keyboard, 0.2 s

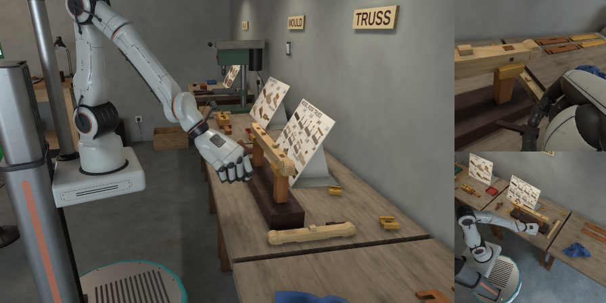R 24 454 928, 21 94 25, 74 1 -67, 0, tips 25 52 154, 26 82 156, 9 64 89, -14 61 79, -31 59 72. Base. Camera 592, -1 36 93, 100 2 0

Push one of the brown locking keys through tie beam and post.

> d5 r11 s4 e8 l1
